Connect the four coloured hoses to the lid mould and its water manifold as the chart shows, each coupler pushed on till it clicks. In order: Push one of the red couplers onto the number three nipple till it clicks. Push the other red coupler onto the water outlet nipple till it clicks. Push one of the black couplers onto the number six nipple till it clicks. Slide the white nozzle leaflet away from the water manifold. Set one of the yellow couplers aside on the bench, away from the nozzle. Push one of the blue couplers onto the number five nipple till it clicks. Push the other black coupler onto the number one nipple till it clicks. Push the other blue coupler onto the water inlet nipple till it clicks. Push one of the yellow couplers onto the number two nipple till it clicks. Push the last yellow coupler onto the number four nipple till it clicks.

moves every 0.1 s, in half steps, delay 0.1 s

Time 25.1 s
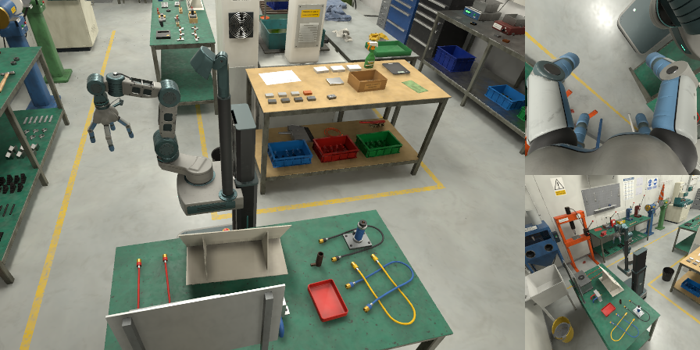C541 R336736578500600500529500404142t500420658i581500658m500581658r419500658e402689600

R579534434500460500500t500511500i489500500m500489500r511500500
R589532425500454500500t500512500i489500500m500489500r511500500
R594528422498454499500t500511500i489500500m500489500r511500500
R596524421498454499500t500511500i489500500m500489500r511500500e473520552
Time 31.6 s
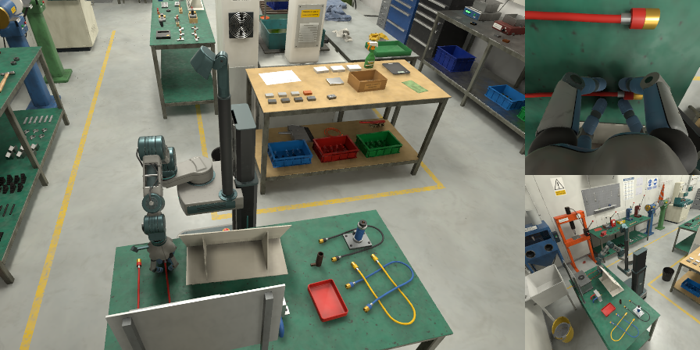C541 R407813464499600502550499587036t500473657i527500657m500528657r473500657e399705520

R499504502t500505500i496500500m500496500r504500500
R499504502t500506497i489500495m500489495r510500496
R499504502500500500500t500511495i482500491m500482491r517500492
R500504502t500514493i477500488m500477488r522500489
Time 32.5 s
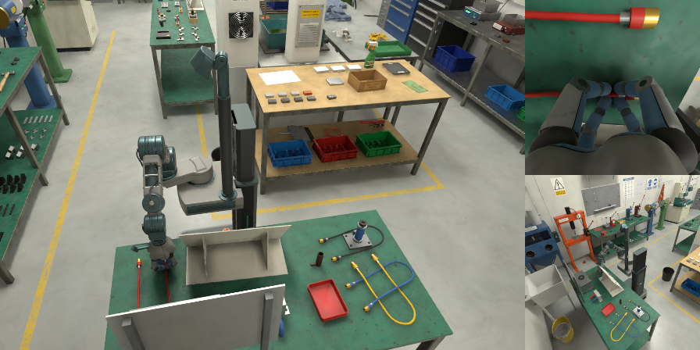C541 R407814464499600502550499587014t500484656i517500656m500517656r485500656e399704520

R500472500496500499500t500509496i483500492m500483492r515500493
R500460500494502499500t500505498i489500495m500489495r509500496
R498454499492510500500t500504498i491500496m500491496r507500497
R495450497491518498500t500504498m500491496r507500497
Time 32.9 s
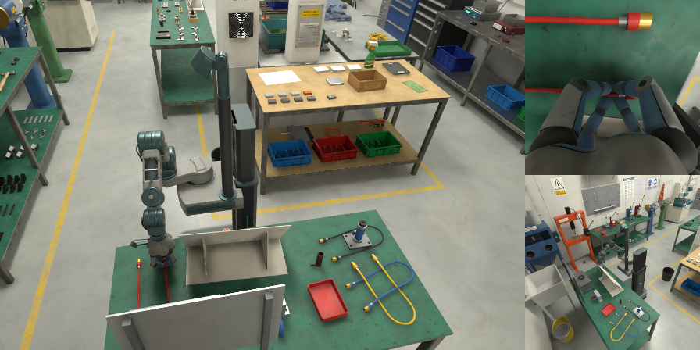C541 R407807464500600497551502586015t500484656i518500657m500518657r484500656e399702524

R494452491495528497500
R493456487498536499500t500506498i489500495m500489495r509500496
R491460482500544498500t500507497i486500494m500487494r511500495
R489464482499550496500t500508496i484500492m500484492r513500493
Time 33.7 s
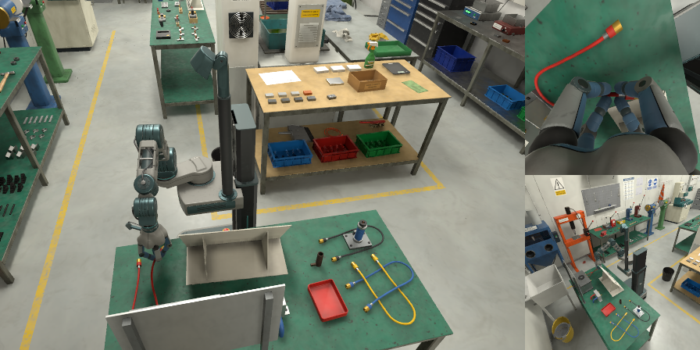C541 R403790458500600494591502542015t500484656i518500657m500518657r485500656e397697529

R481486472499550496500
R478492468501550498500
R479498466501550498500
R479500466500550498500
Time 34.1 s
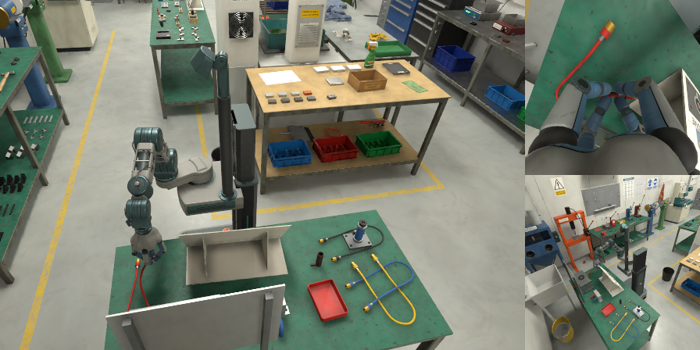C541 R399788452500600494600500505014t500484656i518500657m500517657r485500656e396698525

R477498466499550496500
R477498466499552496500
R482498467500550498500
R489494470500550498500
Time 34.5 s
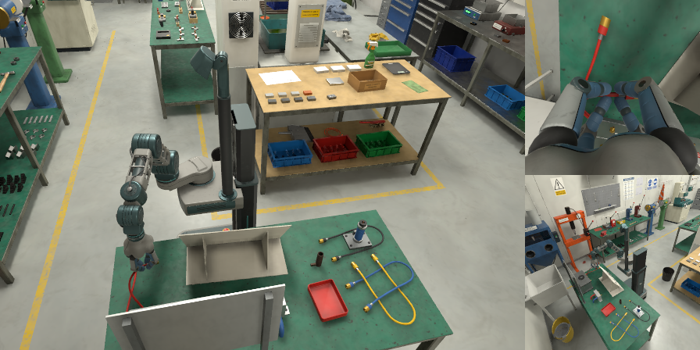C541 R394788445501600494595498468014t500484656i518500657m500517657r485500656e395701519

R498488474499550496500
R505482476499550496500
R514476480501550498500
R522472482501550498500
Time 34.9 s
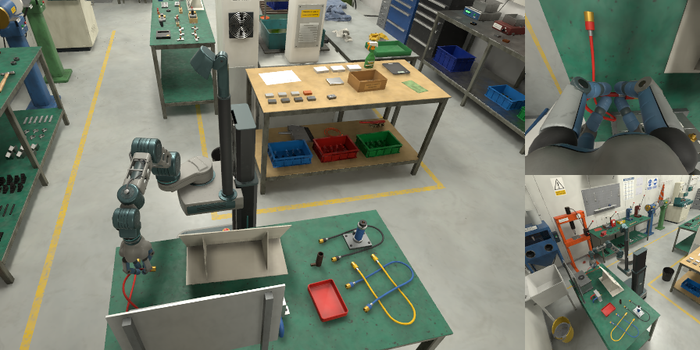C541 R394785439501600494577496436014t500484656i518500657m500517657r485500656e396703514

R525472484501552498500
R523472484499552496500
R525470484499550496500
R525470486501550498500
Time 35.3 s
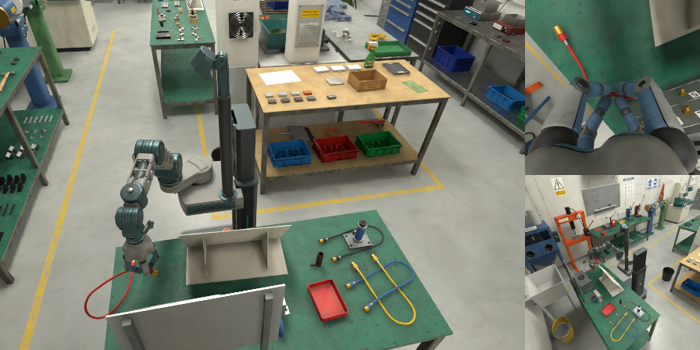C541 R399779436501600494547494412014t500484656i517500657m500517657r485500656e400703511

R525470484501550498500
R525472484499550496500
R523472484499550496500
R523472486501550498500
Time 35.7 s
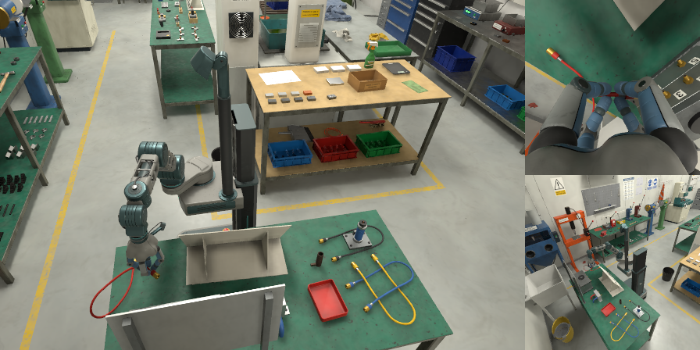C541 R405772432501600494512494401014t500484656i517500657m500517657r485500656e404703508

R525478484501550498500
R527486483501552496500
R527496483499550496500
R526506481500548498500
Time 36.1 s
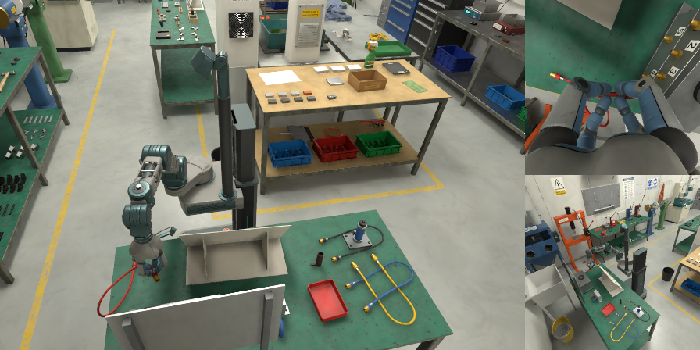C541 R410768429501600495474495404014t500484656i517500657m500517657r485500656e408704505

R526520479501542498500
R522532480501532498500
R514534482500522498500
R509530486498512500500t500510495i482500491m500483491r515500492
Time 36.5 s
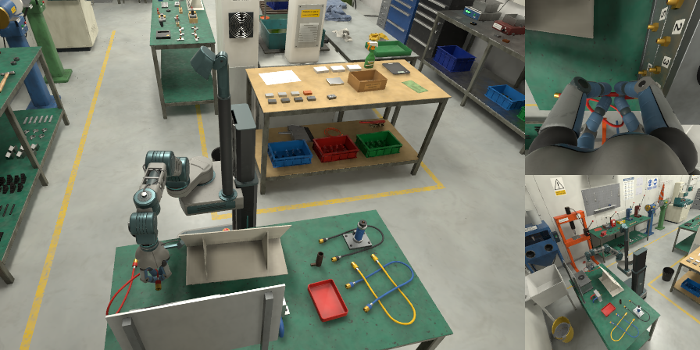C541 R415774424501600495449496414014t500484656i517500657m500517657r485500656e411707500

R503522489498506500500t500511494i480500489m500481489r517500490
R502516491t500507496i486500493m500487493r511500494
Rt500504498i491500496m500491496r507500497
hold
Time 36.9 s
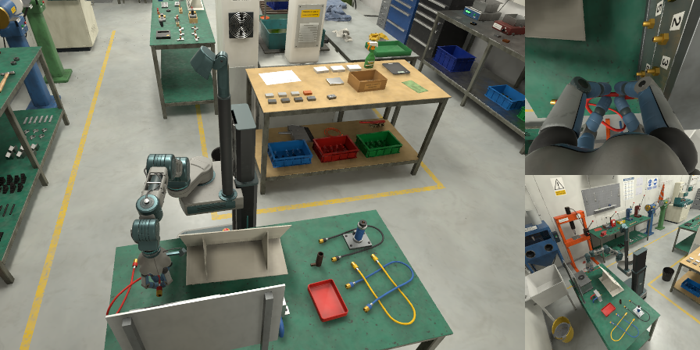C541 R416778422501600494445496417015t500484656i518500657m500518657r485500656e413709498

Rr507500497
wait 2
R504504501
R510512500
R520522499500498498500
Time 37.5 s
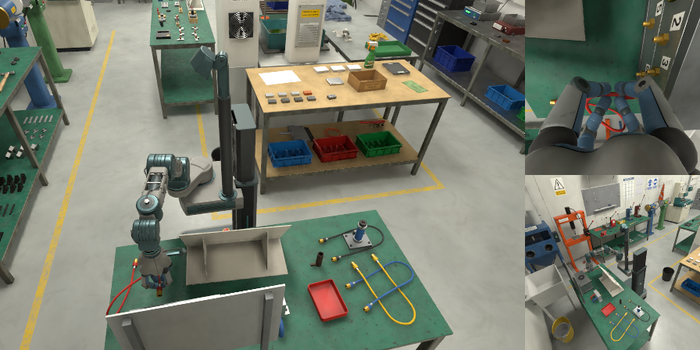C541 R416778422501600494445496417015t500484656i518500657m500518657r485500656e413709498

R526530498498496499500
R526532498498496499500
R522528497498498499500t500505498i489500495m500489495r508500496
R515522492i490500495m500491495r507500496
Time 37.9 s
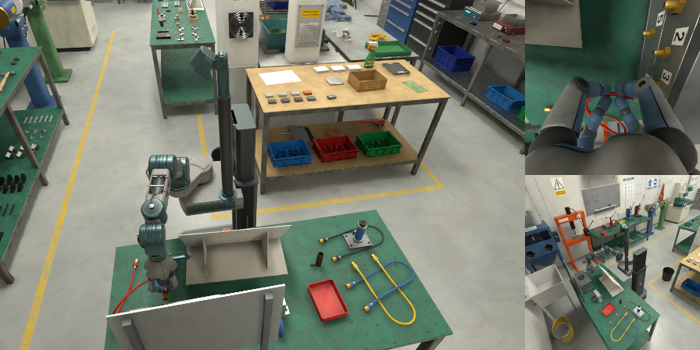C541 R421784421502600493447495415015t500484656i518500657m500518657r485500656e414710497

R509516487
R505508486
R503502487r507500497
R502500489
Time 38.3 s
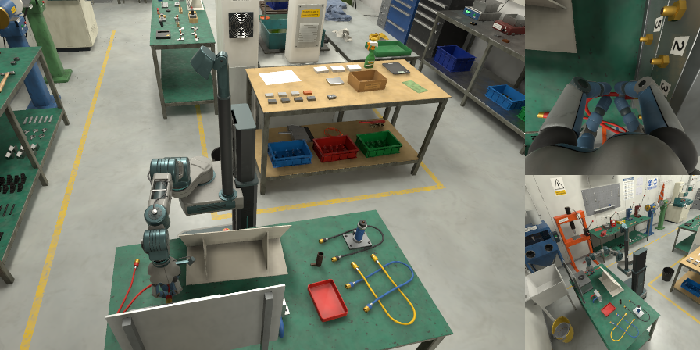C541 R423788419502600493447495415015t500484656i518500657m500518657r484500656e416712495

R501500494
R501498496
hold
hold
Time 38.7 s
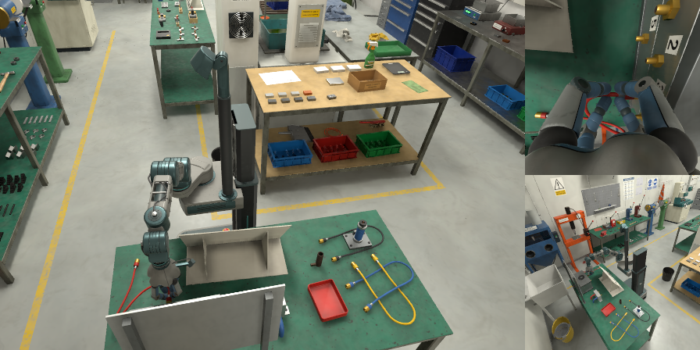C541 R423788417502600493447495415015t500484656i518500657m500518657r484500656e416714493

hold
R501500498i489500495m500489495r508500496
R502500493
R502500489t500506497i488500494m500488494r510500495
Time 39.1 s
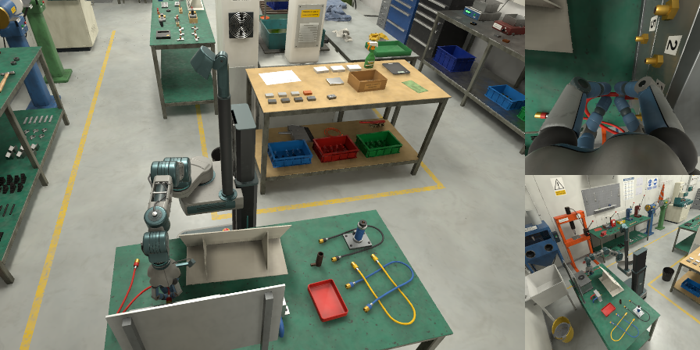C541 R424788417502600493447495415015t500484656i518500657m500518657r484500656e416714493

R503500487498498500500t500508496i486500493m500486493r512500494
R504498485t500510495i483500491m500483491r515500492
R504498483t500511494i481500490m500481490r517500491
R504498481t500513493i479500488m500479488r519500489
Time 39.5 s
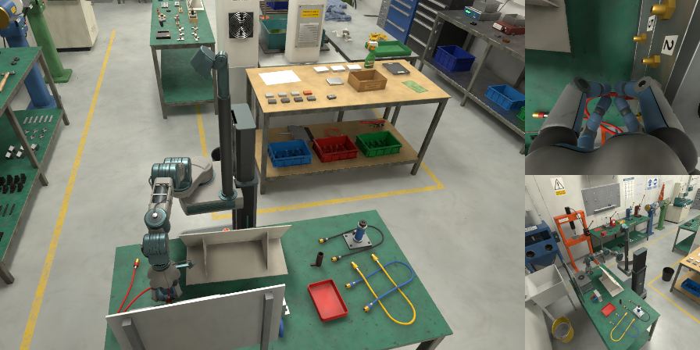C541 R424788416502600493447495415014t500484656i517500657m500517657r484500656e417715492

R505500478t500514493i477500487m500477487r521500488
R506498476
R506500476
R506498474
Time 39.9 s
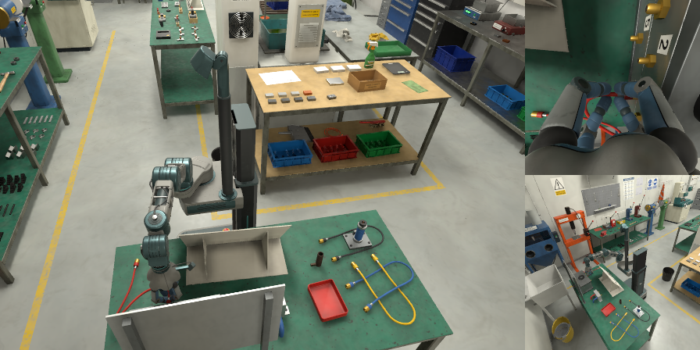C541 R424788414502600494448496415013t500484656i517500657m500517657r485500656e418718490

R501502496500500500500
R501500498496500499500
hold
R503500495498500500500
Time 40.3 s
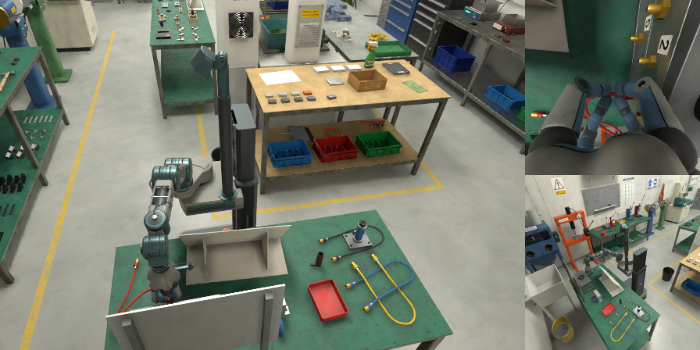C541 R424788415502600493448496415014t500484656i517500657m500517657r485500656e417717490

hold
hold
R502498500498500499500
R500498502
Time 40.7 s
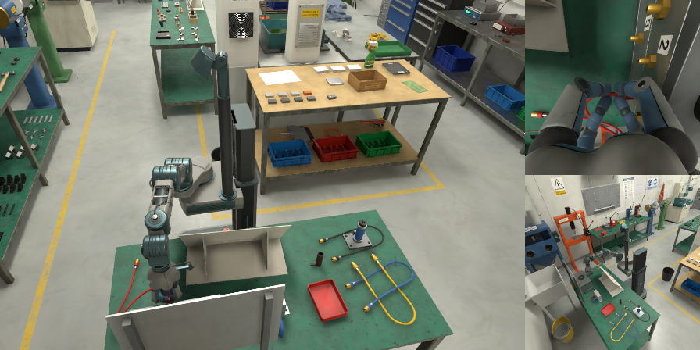C541 R424788415502600493447495415014t500484656i517500657m500517657r485500656e418717490

R501500506
R501500506r520500488
R499498506
hold
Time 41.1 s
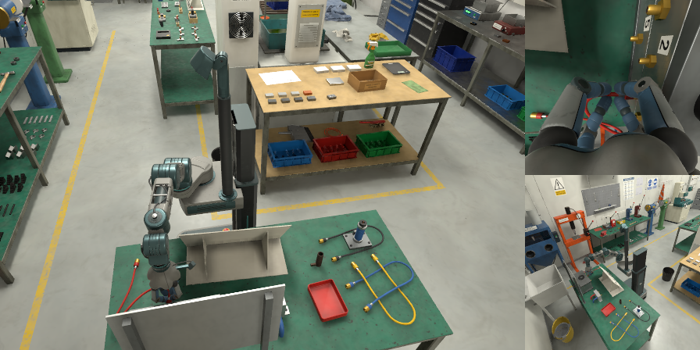C541 R424788415502600492447495415014t500484656i517500657m500517657r486500656e417715492

R499500506
hold
hold
R500498502500500500500
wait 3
R500498500
hold
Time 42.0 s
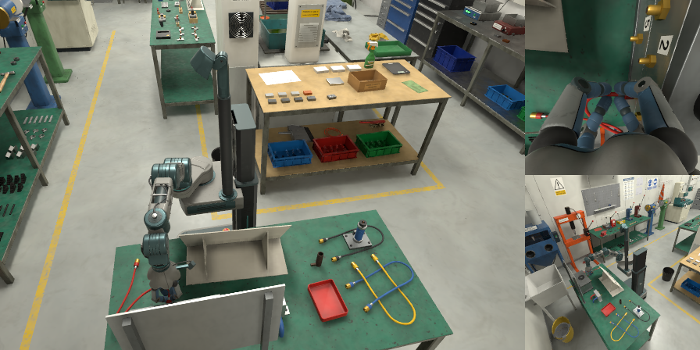C541 R424788415502600492447494415014t500484656i517500657m500517657r486500656e417715492

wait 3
Rt500507496i486500492m500486492r511500493
Rt500496500i500500498m500500498r497500499
Rt500489501i509500500m500510500r488500501
Rt500488502i511500501m500511501r487500502
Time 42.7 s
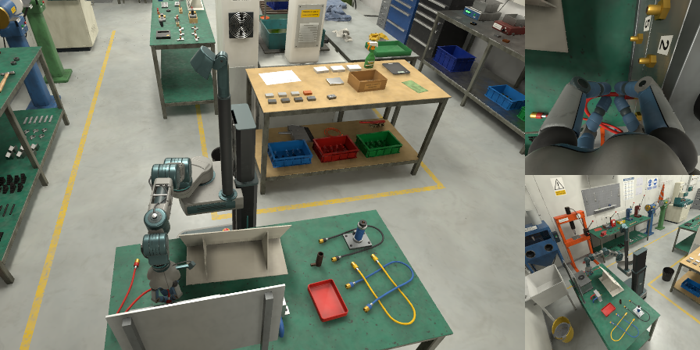C541 R424788415502600492447495415017t500482656i519500657m500518657r484500656e417715492

R500500502t500489501i511500501m500511501r487500502
Rt500496500i508500500m500509501r490500501
Rt500499500i502500500m500505501r496500501
R499498502t500502500i499500500m500499500r500500501
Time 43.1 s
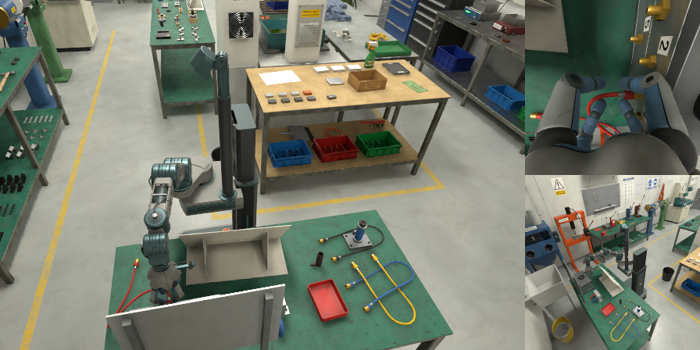C541 R424788415502600492447494415040t500471657i530500657m500530657r470500657e417715492

R498498509r503500500
R496494515t500501500i498500500
R493480522
R493468529500498502500
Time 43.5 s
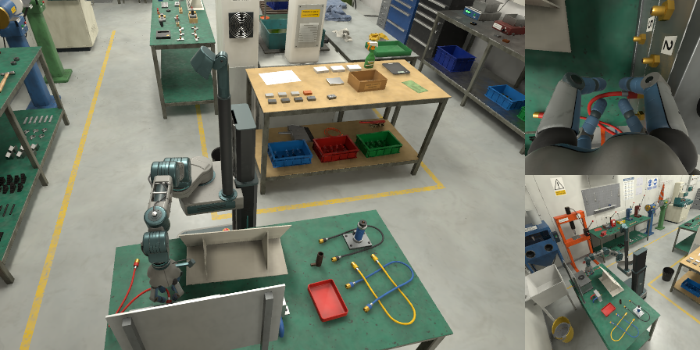C541 R423787417502600492447494415037t500473657i528500657m500528657r472500658e416714493

R489456531500492502500
R486450534502484501500
R477448534502472501500
R473454531500460502500
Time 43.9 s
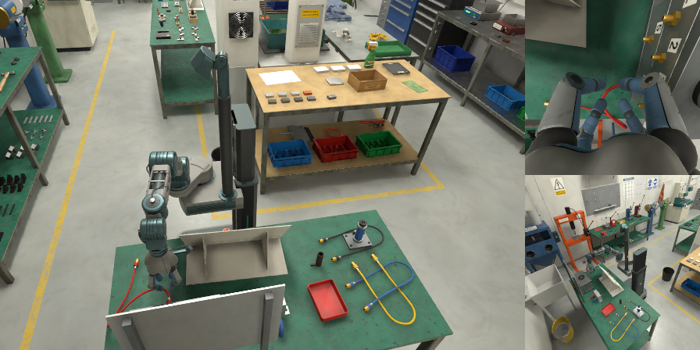C541 R421778424502600492455494411036t500473657i527500657m500528657r472500658e414707500

R464468531501450504500
R461480532501442506500
R461488532501440506500
R459492533499440504500
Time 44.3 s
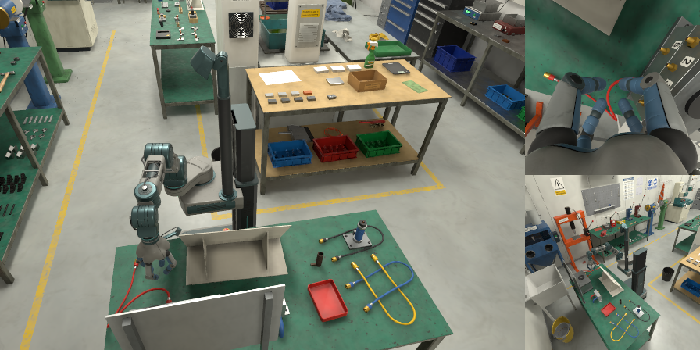C541 R413771431501600493492493401036t500473657i527500657m500528657r472500658e409703506

R457496535499438504500
R457498535501438506500
R459500535501438506500
R459502533501440504500
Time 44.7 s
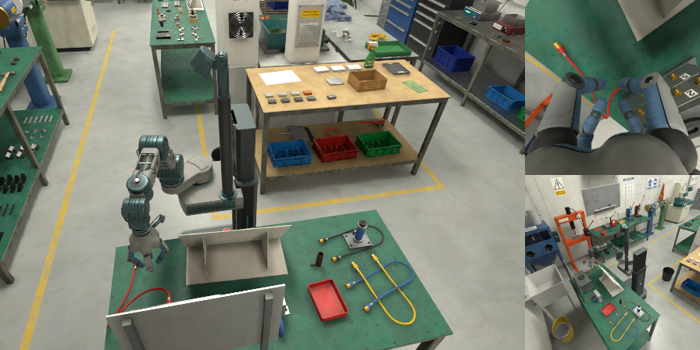C541 R404771438501600493537493407036t500473657i527500657m500528657r472500658e404700513

R457502535501440504500
R457502535501438506500
R457502533501438506500
R459502533501440504500
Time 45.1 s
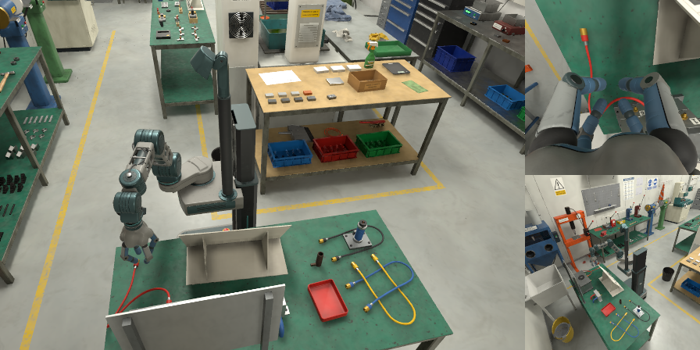C541 R395771445500600494574496433036t500473657i527500657m500528657r472500658e398697520

R462508532501440504500
R466514529501438504500
R471524524501438504500
R476534518501440504500
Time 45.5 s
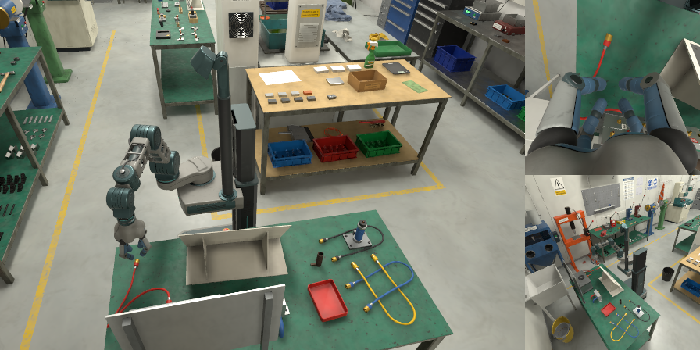C541 R387773451500600494596498472036t500473657i527500657m500528657r472500658e394696526

R483544514501440506500
R486548512501438506500
R486550512501438504500
R486552512501440504500
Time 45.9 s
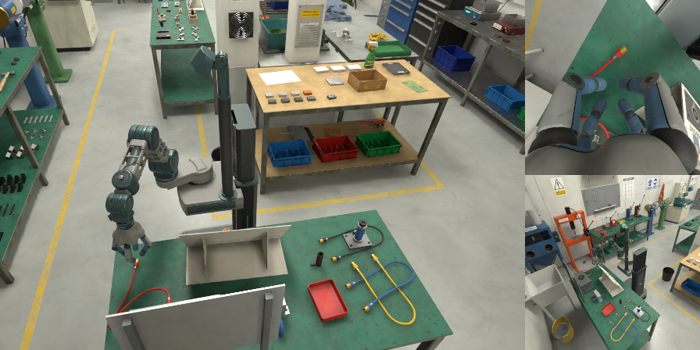C541 R384783454499600495599502517036t500473657i527500657m500528657r472500658e391697527

R486550512501440504500
R488548509501442504500
R490542509500448502500
R492534508500458502500
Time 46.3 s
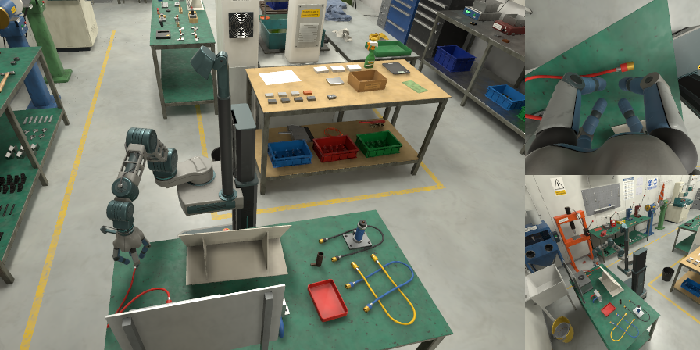C541 R381794456499600496582503557036t500473657i527500657m500528657r472500658e389700525

R493524506500472502500
R497514503500484502500
R498506500500492500500
hold
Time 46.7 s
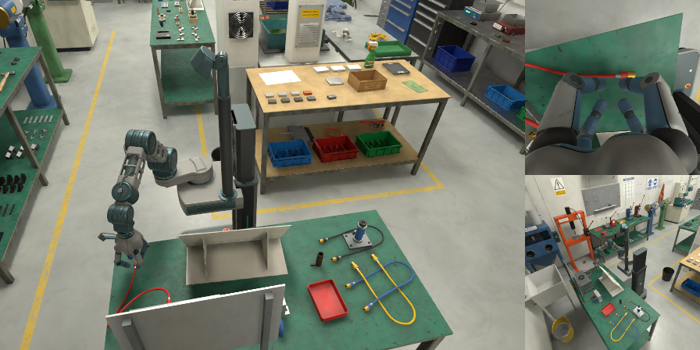C541 R380798458498600496570504571036t500473657i527500657m500528657r472500658e388701524

hold
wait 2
R498508500
R494518499502500500500
R489532498506498499500
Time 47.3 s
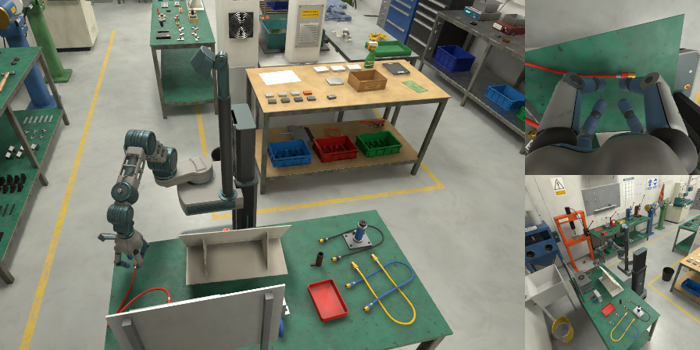C541 R380799458499600496570504572036t500473657i527500657m500528657r472500658e388702524

R489542497508496498500
R491546496
R493540496504500501500
R496534499502500501500
